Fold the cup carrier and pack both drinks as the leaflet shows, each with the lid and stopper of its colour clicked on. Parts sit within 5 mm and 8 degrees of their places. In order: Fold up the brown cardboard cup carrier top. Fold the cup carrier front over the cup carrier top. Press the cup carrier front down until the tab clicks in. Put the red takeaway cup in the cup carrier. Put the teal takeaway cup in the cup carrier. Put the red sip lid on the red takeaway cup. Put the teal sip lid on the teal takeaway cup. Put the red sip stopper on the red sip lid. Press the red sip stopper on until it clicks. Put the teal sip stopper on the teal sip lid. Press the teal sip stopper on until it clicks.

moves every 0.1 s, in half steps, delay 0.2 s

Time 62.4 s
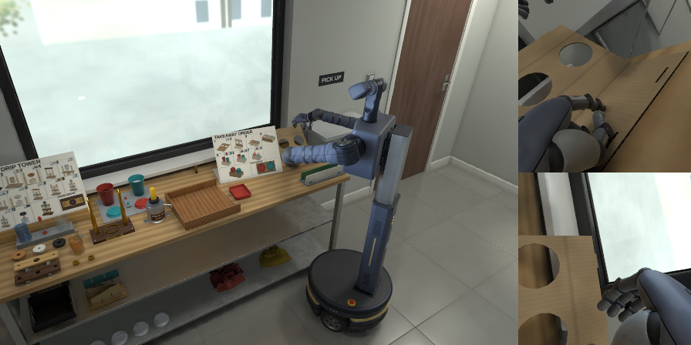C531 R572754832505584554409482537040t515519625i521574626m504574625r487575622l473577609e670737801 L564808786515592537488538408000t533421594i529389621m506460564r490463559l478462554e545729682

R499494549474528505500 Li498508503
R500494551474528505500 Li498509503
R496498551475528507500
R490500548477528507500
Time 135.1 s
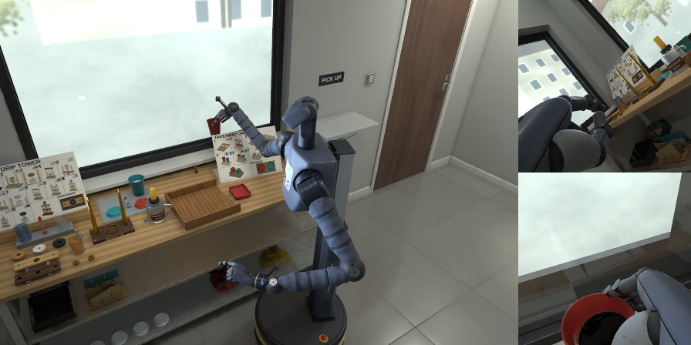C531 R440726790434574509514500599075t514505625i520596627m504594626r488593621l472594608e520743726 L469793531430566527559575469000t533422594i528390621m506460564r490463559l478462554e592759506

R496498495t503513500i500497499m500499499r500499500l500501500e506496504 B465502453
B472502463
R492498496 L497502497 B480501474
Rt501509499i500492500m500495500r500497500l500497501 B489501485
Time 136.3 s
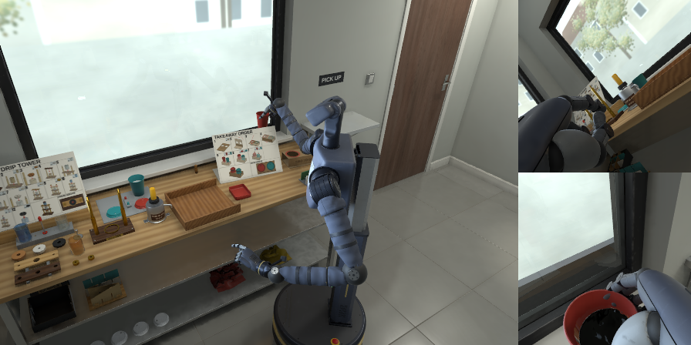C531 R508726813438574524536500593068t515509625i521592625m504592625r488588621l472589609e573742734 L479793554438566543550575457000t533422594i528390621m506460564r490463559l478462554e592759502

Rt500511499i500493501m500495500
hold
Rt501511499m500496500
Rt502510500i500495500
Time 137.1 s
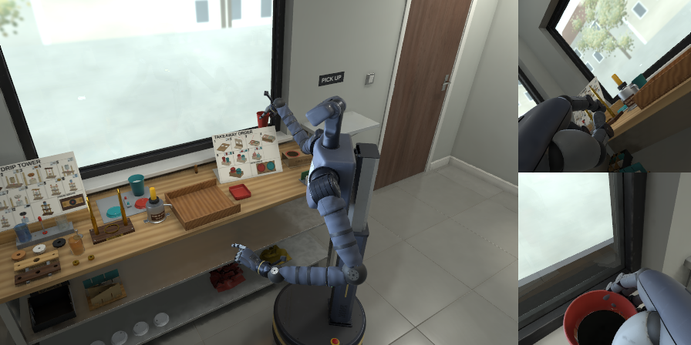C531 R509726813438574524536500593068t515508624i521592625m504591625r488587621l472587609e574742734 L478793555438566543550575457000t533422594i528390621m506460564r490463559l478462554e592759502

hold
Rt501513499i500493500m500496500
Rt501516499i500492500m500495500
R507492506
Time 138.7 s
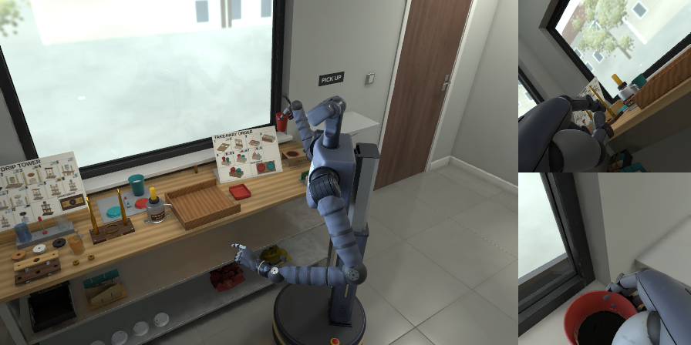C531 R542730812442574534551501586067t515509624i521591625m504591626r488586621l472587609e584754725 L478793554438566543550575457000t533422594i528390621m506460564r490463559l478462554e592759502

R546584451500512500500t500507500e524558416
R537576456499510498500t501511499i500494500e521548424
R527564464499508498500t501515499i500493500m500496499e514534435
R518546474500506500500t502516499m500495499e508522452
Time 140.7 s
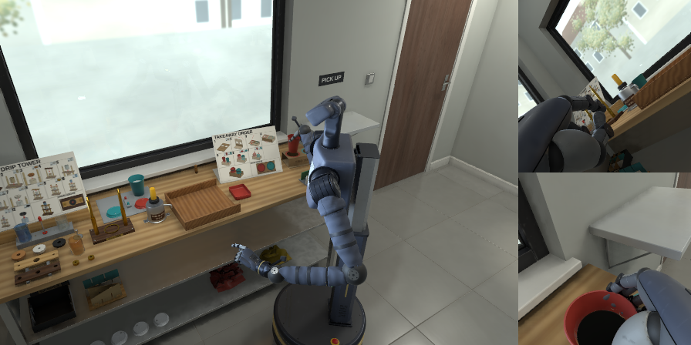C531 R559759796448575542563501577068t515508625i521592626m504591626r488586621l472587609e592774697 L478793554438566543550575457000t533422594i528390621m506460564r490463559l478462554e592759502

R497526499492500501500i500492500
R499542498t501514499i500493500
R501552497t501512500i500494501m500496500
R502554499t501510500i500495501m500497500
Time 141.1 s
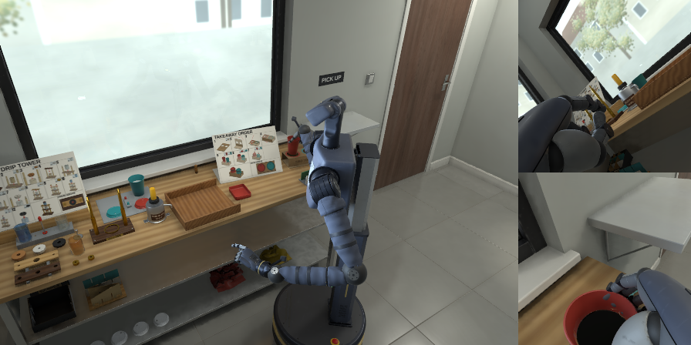C531 R559763796448576538563505577067t515508624i521591625m504591625r488586621l472587609e591774697 L478793554438566543550575457000t533422594i528390621m506460564r490463559l478462554e592759502

R500548500t501508500i500496501e506508476
R499540498t501509500i500495500e506506483
R499526498t501514499i500493500m500495499
R502516499t501515499i500492500
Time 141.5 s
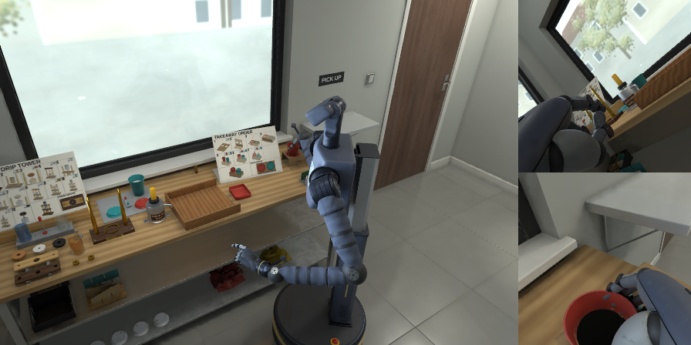C531 R559775796448577537563506577068t515508625i521592626m504591625r488586621l472587609e591776691 L478793554438566543550575457000t533422594i528390621m506460564r490463559l478462554e592759502

R502508499m500495500
Rt501513499i500493500
Rt500511499i500494500m500496500
Rt500510500i500495501
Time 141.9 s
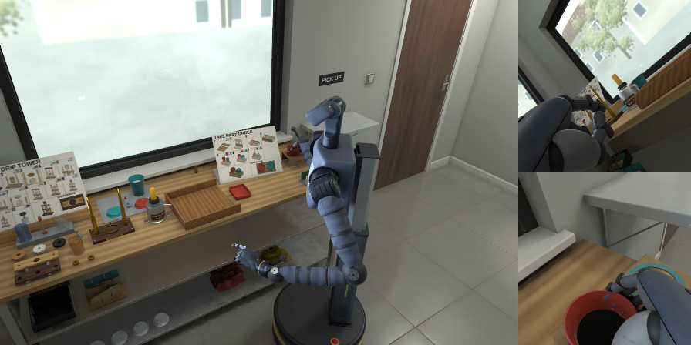C531 R559779796448577537563505577067t515509625i521591625m504591625r488586621l472587609e592777689 L478793554438566543550575457000t533422594i528390621m506460564r490463559l478462554e592759502

Rt500508500i500496501m500497500
Rt500504500i500498500m500499500
Rt500501500i500500499m500501500r500501500
Rt500499500i500502500m500502500r500502500l500502500
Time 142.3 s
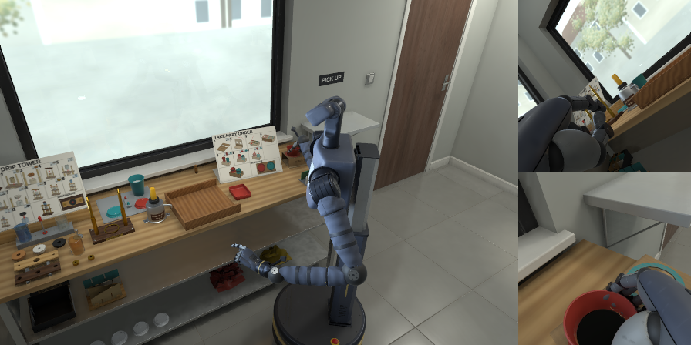C531 R559779796448577537563505577068t515508625i521592625m504591625r488586621l472587609e592777689 L478793554438566543550575457000t533422594i528390621m506460564r490463559l478462554e592759502

Rt500498500i500503500m500503500r500503500
R500500500t500497500i500504500m500504500r500504500l500504499
Rt500488500i500508500m500509500r500511500l500509496
Rt500479497i500508500m500512500r500515500l500514493
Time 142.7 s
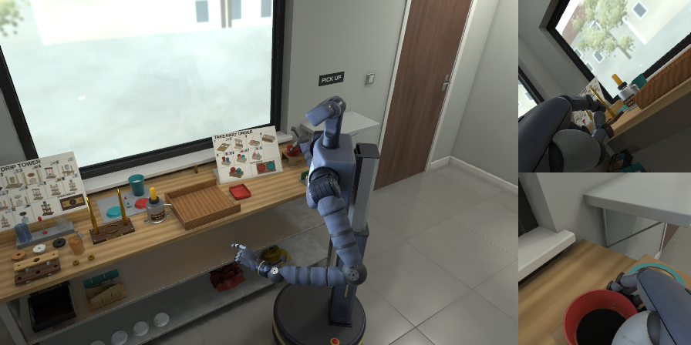C531 R559779795448577537563505577073t515506625i521595625m504593625r488588621l472589609e592777689 L478793554438566543550575457000t533422594i528390621m506460564r490463559l478462554e592759502

Rt500484498
Rt500493499i500504499r500508500
Rr500504500
Rl499504498
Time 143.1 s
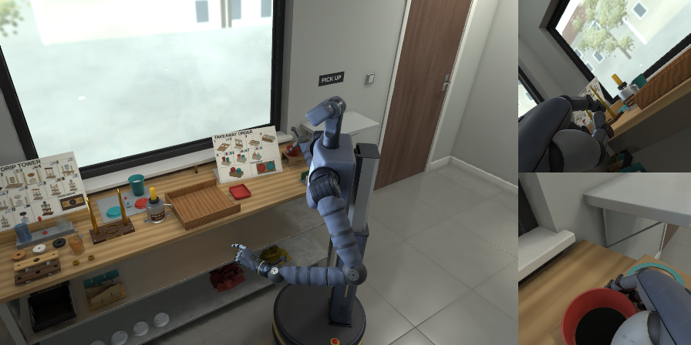C531 R559779796448577537563505577096t515488623i521604625m504605625r487603622l473599605e592777689 L478793554438566543550575457000t533422594i528390621m506460564r490463559l478462554e592759502

Rl499504498
hold
Ri500499500
hold
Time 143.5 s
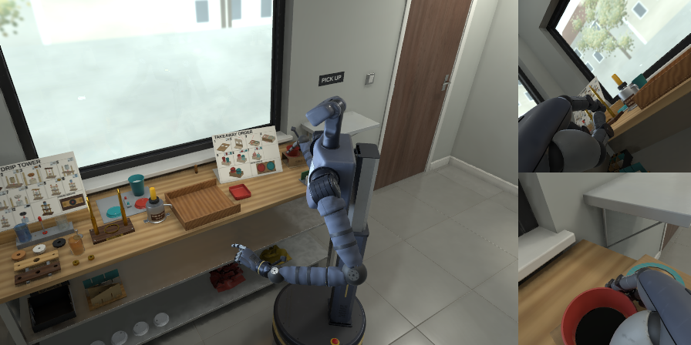C531 R559779796448577537563505577096t515488623i521607624m504606625r487607622l472603603e592777689 L478793554438566543550575457000t533422594i528390621m506460564r490463559l478462554e592759502

hold
hold
hold
R500494500
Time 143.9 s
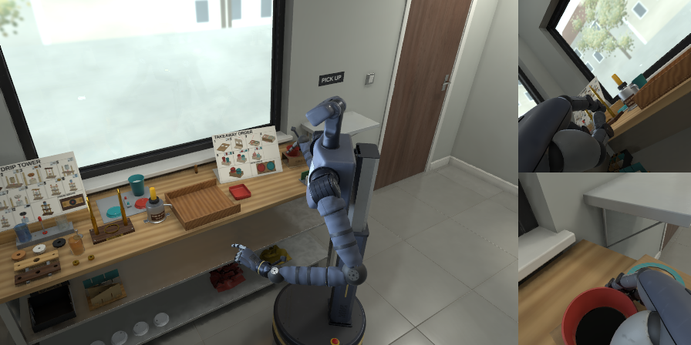C531 R559779796448577537563505577096t515488623i521605624m504606625r487607622l472604602e592777689 L478793554438566543550575457000t533422594i528390621m506460564r490463559l478462554e592759502

R500484500
R505466496
R512452491
R514452491
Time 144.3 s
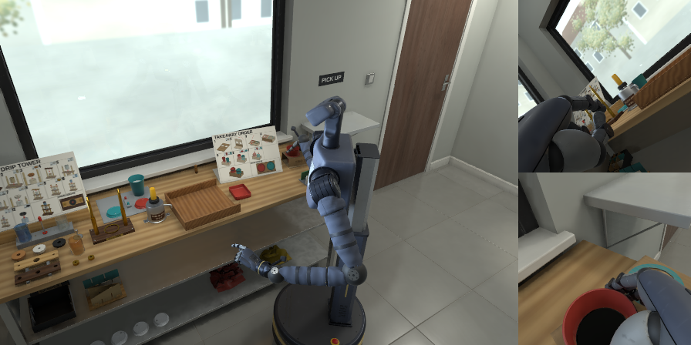C531 R559778795448577537563505577096t515488623i521605624m504606625r487607622l472604602e592777690 L478793554438566543550575457000t533422594i528390621m506460564r490463559l478462554e592759502

R512458491
R507474495
hold
hold
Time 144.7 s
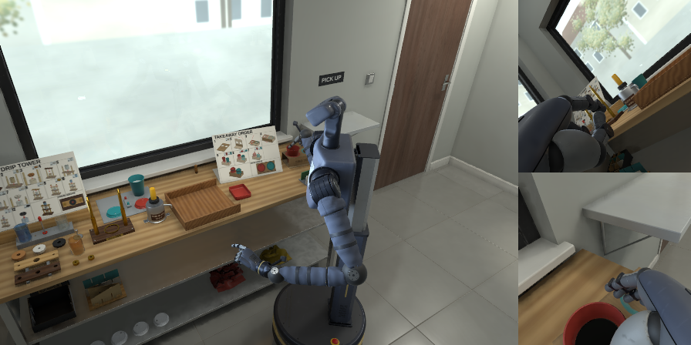C531 R561768794448577538563505577096t515488623i521605624m504606625r487607622l472604602e592775693 L478793554438566543550575457000t533422594i528390621m506460564r490463559l478462554e592759502

hold
hold
R502500499
hold
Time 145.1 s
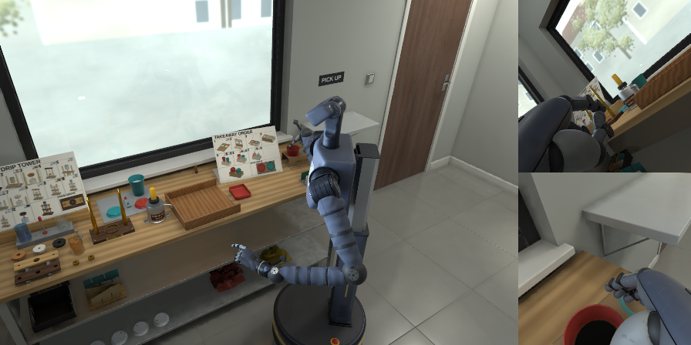C531 R562767793448577537563505577096t515488623i521605624m504606625r487607622l472604602e593775693 L478793554438566543550575457000t533422594i528390621m506460564r490463559l478462554e592759502

R503500501
hold
R500500500
hold
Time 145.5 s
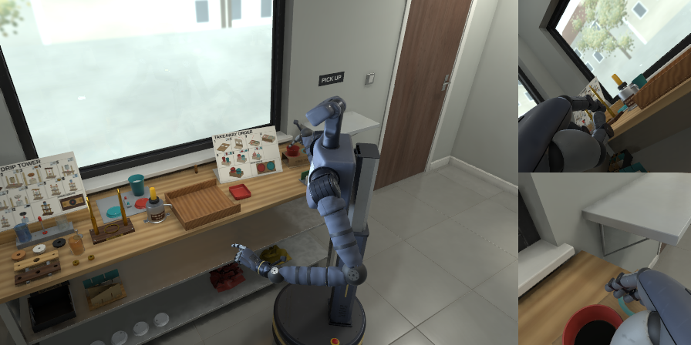C531 R562767793448577537563505577096t515488623i521605624m504606625r487607622l472604602e593775693 L478793554438566543550575457000t533422594i528390621m506460564r490463559l478462554e592759502

hold
hold
hold
hold
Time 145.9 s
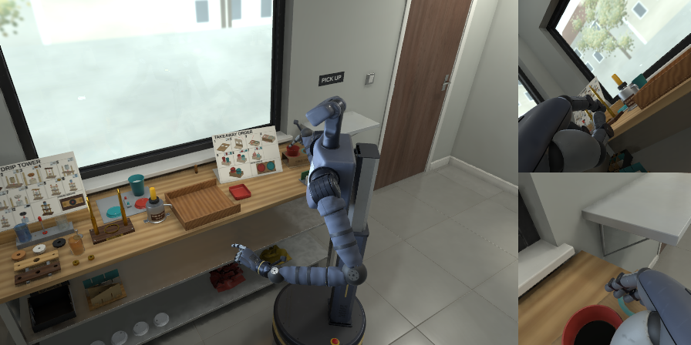C531 R562767794448577537563505577096t515488623i521605624m504606625r487607622l472604602e593775693 L478793554438566543550575457000t533422594i528390621m506460564r490463559l478462554e592759502

hold
hold
hold
hold
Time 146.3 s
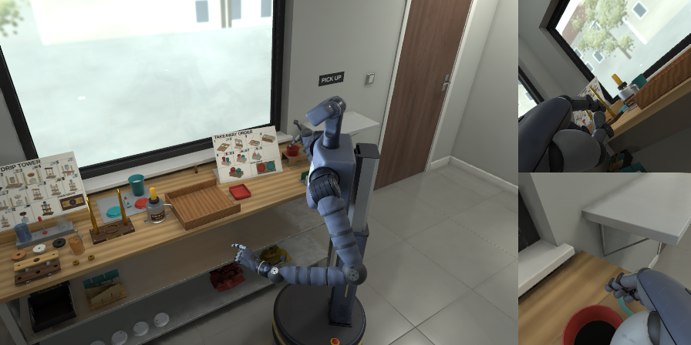C531 R562767794448577537563505577096t515488623i521605624m504606625r487607622l472604602e593775693 L478793554438566543550575457000t533422594i528390621m506460564r490463559l478462554e592759502

hold
hold
hold
hold
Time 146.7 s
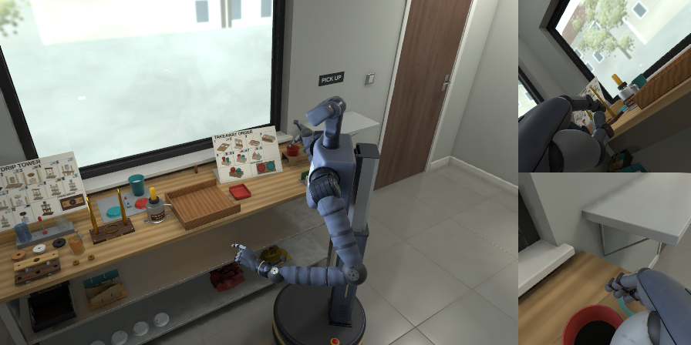C531 R562767794448577537563505577096t515488623i521605624m504606625r487607622l472604602e593775693 L478793554438566543550575457000t533422594i528390621m506460564r490463559l478462554e592759502

hold
hold
hold
hold
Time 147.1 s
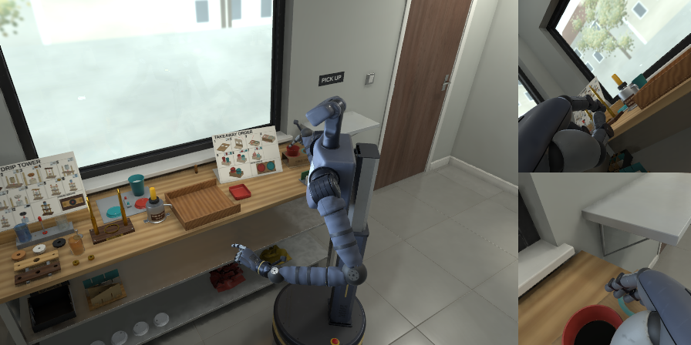C531 R562767794448577537563505577096t515488623i521605624m504606625r487607622l472604602e593775693 L478793554438566543550575457000t533422594i528390621m506460564r490463559l478462554e592759502

hold
hold
hold
hold
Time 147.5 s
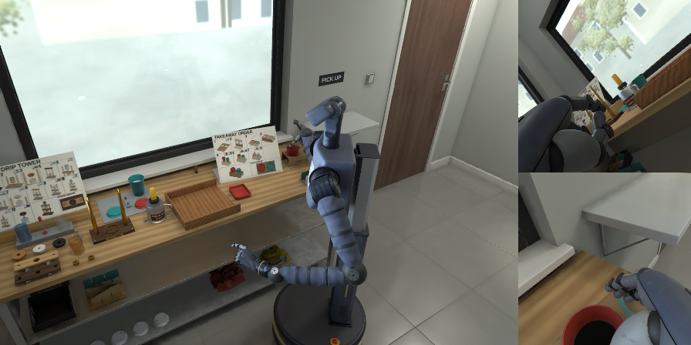C531 R562767794448577537563505577096t515488623i521605624m504606625r487607622l472604602e593775693 L478793554438566543550575457000t533422594i528390621m506460564r490463559l478462554e592759502

hold
hold
hold
hold
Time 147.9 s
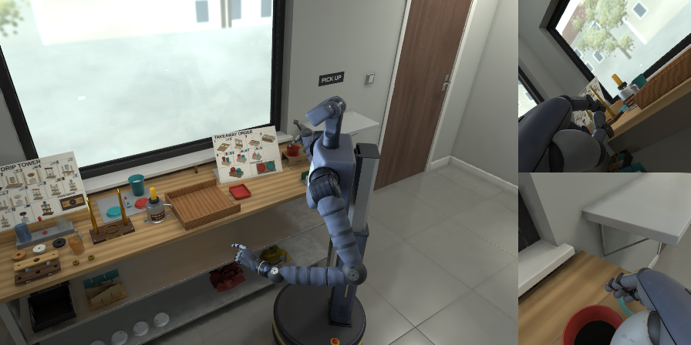C531 R562767794448577537563505577096t515488623i521605624m504606625r487607622l472604602e593775693 L478793554438566543550575457000t533422594i528390621m506460564r490463559l478462554e592759502

hold
hold
hold
hold
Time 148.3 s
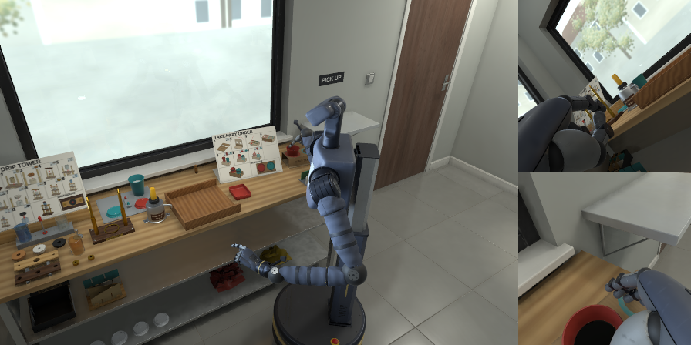C531 R562767794448577537563505577096t515488623i521605624m504606625r487607622l472604602e593775693 L478793554438566543550575457000t533422594i528390621m506460564r490463559l478462554e592759502

hold
hold
hold
hold
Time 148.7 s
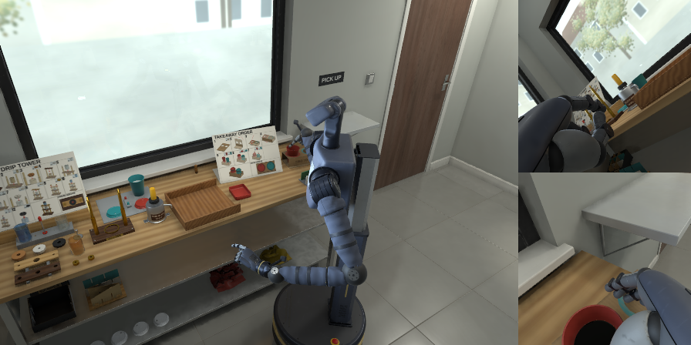C531 R562767794448577537563505577096t515488623i521605624m504606625r487607622l472604602e593775693 L478793554438566543550575457000t533422594i528390621m506460564r490463559l478462554e592759502

hold
hold
hold
hold
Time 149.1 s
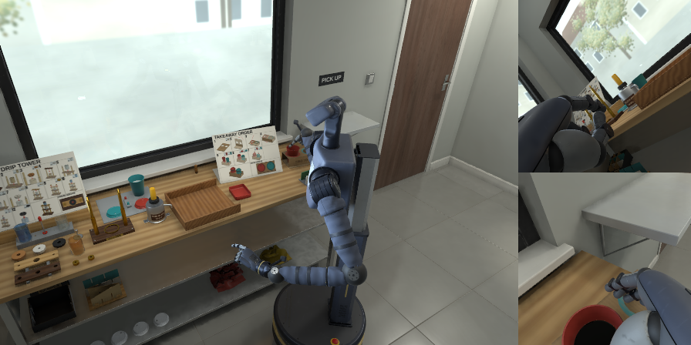C531 R562767794448577537563505577096t515488623i521605624m504606625r487607622l472604602e593775693 L478793554438566543550575457000t533422594i528390621m506460564r490463559l478462554e592759502

hold
hold
hold
hold
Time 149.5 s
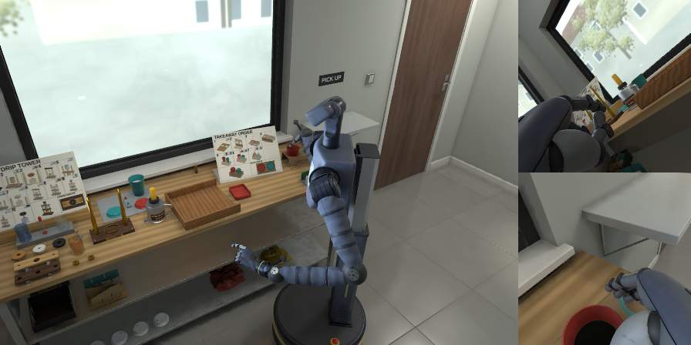C531 R562767794448577537563505577096t515488623i521605624m504606625r487607622l472604602e593775693 L478793554438566543550575457000t533422594i528390621m506460564r490463559l478462554e592759502

hold
hold
hold
hold
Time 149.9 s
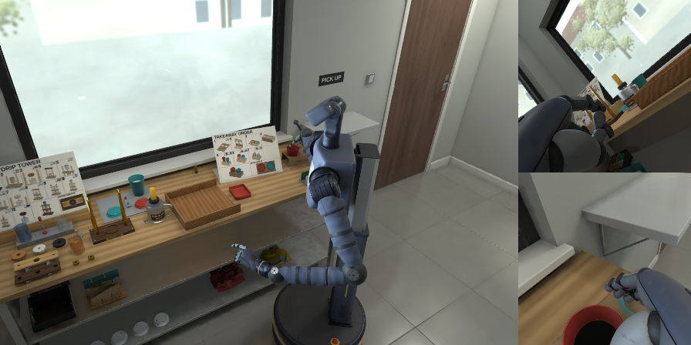C531 R562767794448577537563505577096t515488623i521605624m504606625r487607622l472604602e593775693 L478793554438566543550575457000t533422594i528390621m506460564r490463559l478462554e592759502

hold
hold
hold
hold
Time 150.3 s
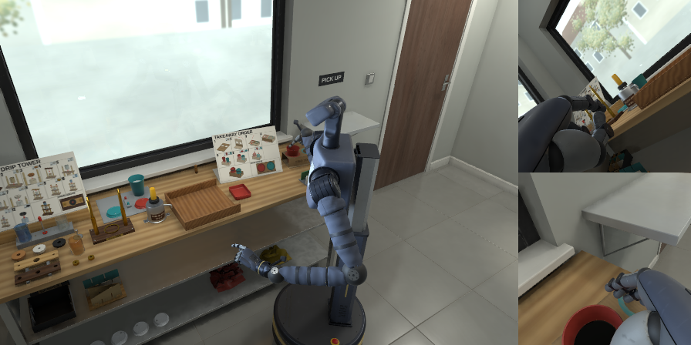C531 R562767794448577537563505577096t515488623i521605624m504606625r487607622l472604602e593775693 L478793554438566543550575457000t533422594i528390621m506460564r490463559l478462554e592759502

hold
hold
hold
hold
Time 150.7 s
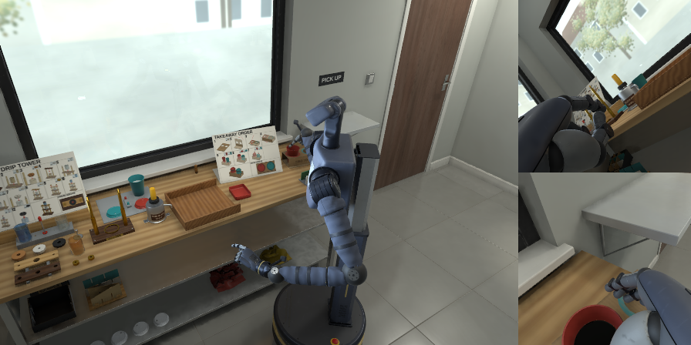C531 R562767794448577537563505577096t515488623i521605624m504606625r487607622l472604602e593775693 L478793554438566543550575457000t533422594i528390621m506460564r490463559l478462554e592759502

hold
hold
hold
hold
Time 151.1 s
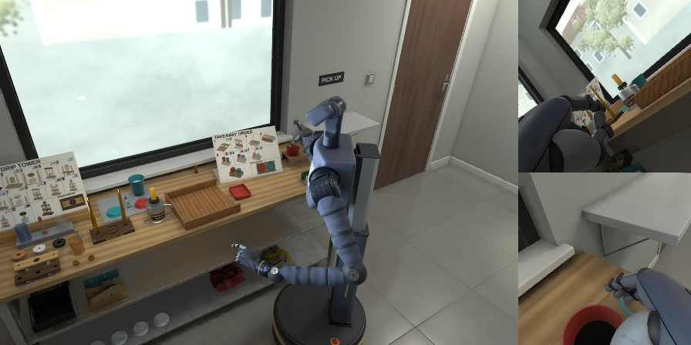C531 R562767794448577537563505577096t515488623i521605624m504606625r487607622l472604602e593775693 L478793554438566543550575457000t533422594i528390621m506460564r490463559l478462554e592759502

hold
hold
hold
hold
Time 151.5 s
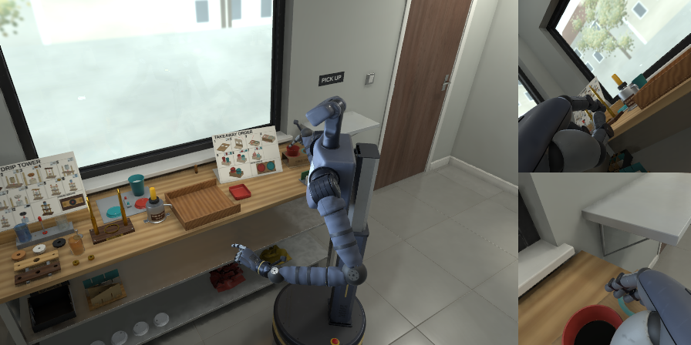C531 R562767794448577537563505577096t515488623i521605624m504606625r487607622l472604602e593775693 L478793554438566543550575457000t533422594i528390621m506460564r490463559l478462554e592759502

hold
hold
hold
hold
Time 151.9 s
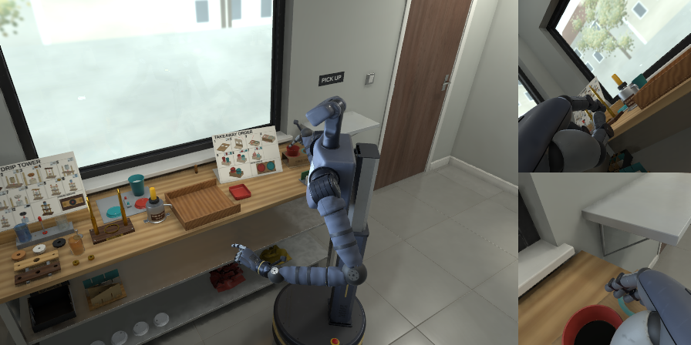C531 R562767794448577537563505577096t515488623i521605624m504606625r487607622l472604602e593775693 L478793554438566543550575457000t533422594i528390621m506460564r490463559l478462554e592759502

hold
hold
hold
hold
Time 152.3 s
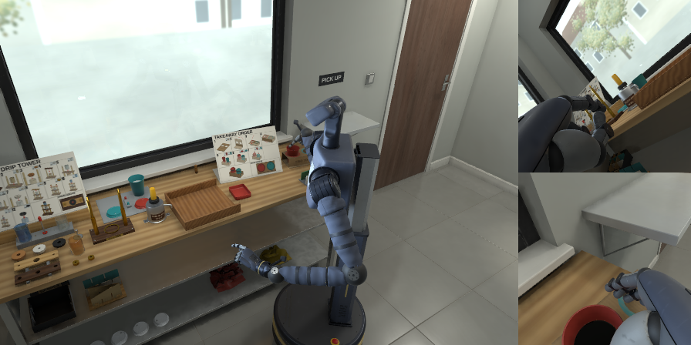C531 R562767794448577537563505577096t515488623i521605624m504606625r487607622l472604602e593775693 L478793554438566543550575457000t533422594i528390621m506460564r490463559l478462554e592759502

hold
hold
hold
hold
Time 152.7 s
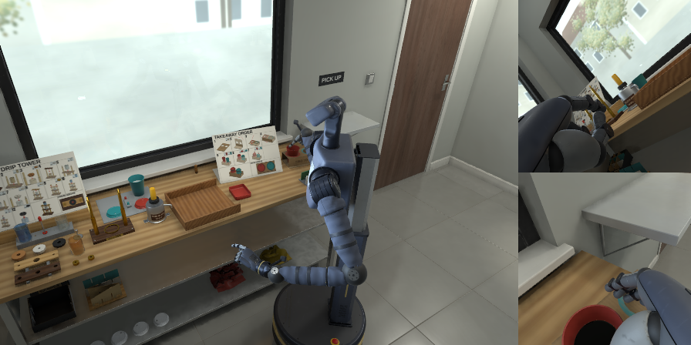C531 R562767794448577537563505577096t515488623i521605624m504606625r487607622l472604602e593775693 L478793554438566543550575457000t533422594i528390621m506460564r490463559l478462554e592759502

hold
hold
hold
hold
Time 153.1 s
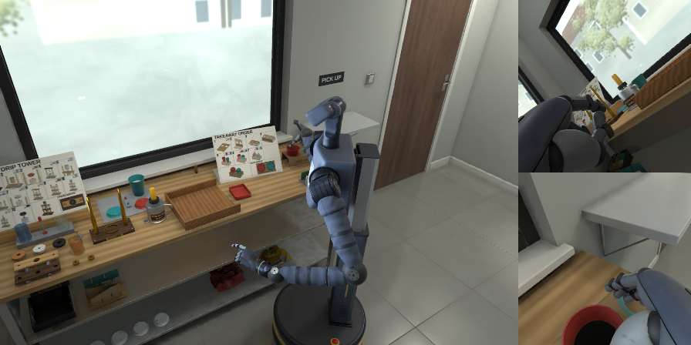C531 R562767794448577537563505577096t515488623i521605624m504606625r487607622l472604602e593775693 L478793554438566543550575457000t533422594i528390621m506460564r490463559l478462554e592759502

hold
hold
hold
hold
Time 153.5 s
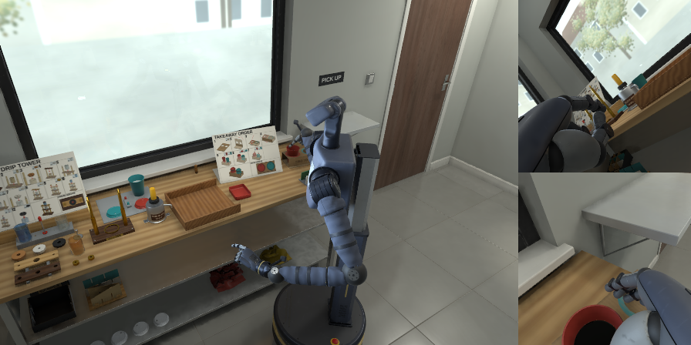C531 R562767794448577537563505577096t515488623i521605624m504606625r487607622l472604602e593775693 L478793554438566543550575457000t533422594i528390621m506460564r490463559l478462554e592759502

hold
hold
hold
hold
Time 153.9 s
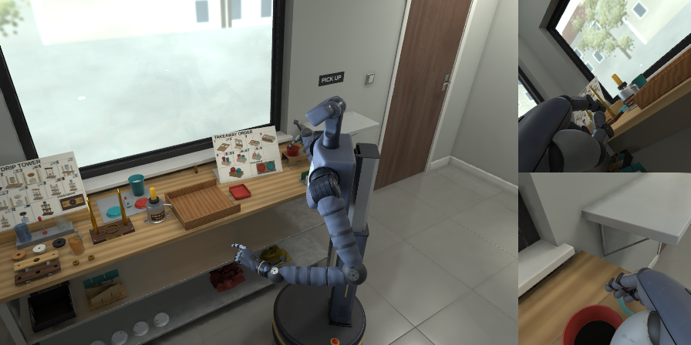C531 R562767794448577537563505577096t515488623i521605624m504606625r487607622l472604602e593775693 L478793554438566543550575457000t533422594i528390621m506460564r490463559l478462554e592759502

hold
hold
hold
hold
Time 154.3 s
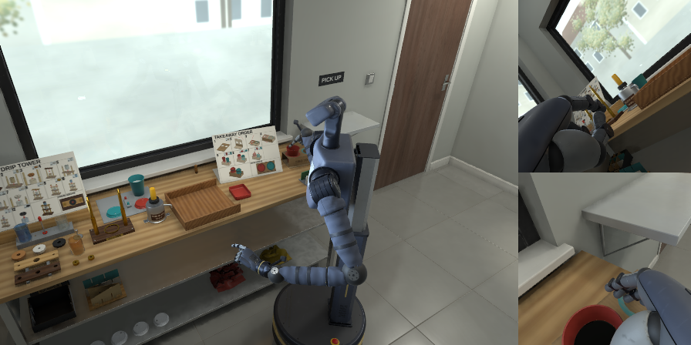C531 R562767794448577537563505577096t515488623i521605624m504606625r487607622l472604602e593775693 L478793554438566543550575457000t533422594i528390621m506460564r490463559l478462554e592759502

hold
hold
hold
hold
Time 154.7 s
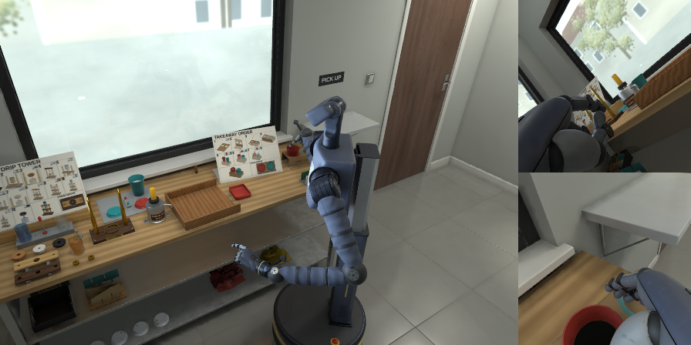C531 R562767794448577537563505577096t515488623i521605624m504606625r487607622l472604602e593775693 L478793554438566543550575457000t533422594i528390621m506460564r490463559l478462554e592759502

hold
hold
hold
hold
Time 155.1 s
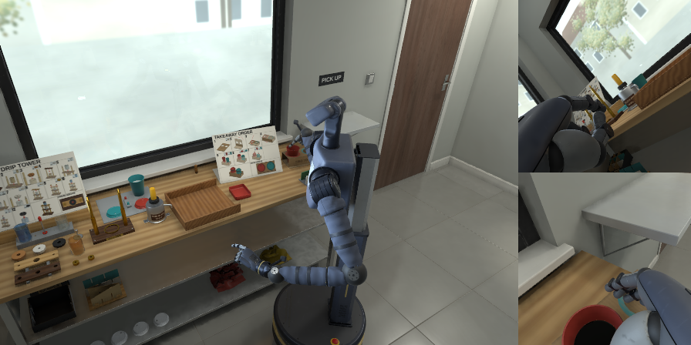C531 R562767794448577537563505577096t515488623i521605624m504606625r487607622l472604602e593775693 L478793554438566543550575457000t533422594i528390621m506460564r490463559l478462554e592759502

hold
hold
hold
hold
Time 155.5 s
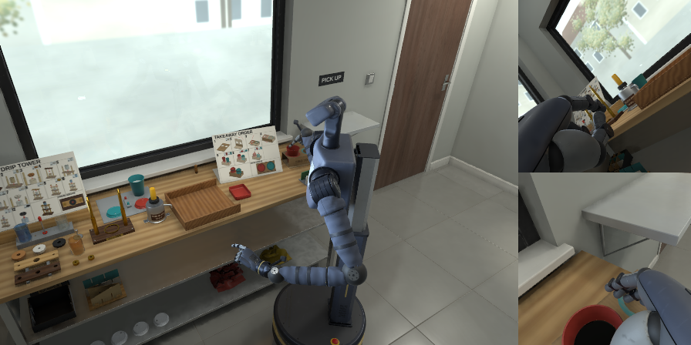C531 R562767794448577537563505577096t515488623i521605624m504606625r487607622l472604602e593775693 L478793554438566543550575457000t533422594i528390621m506460564r490463559l478462554e592759502

hold
hold
hold
hold
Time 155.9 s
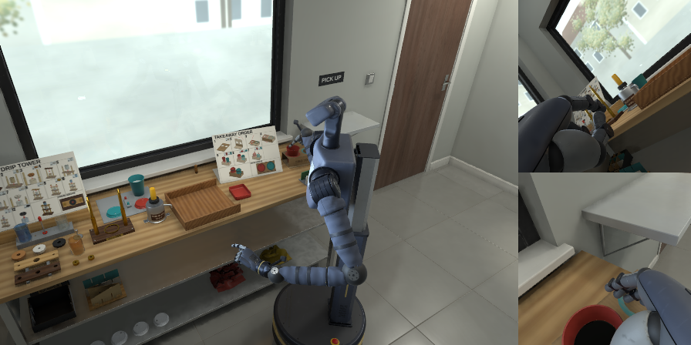C531 R562767794448577537563505577096t515488623i521605624m504606625r487607622l472604602e593775693 L478793554438566543550575457000t533422594i528390621m506460564r490463559l478462554e592759502

hold
hold
hold
hold
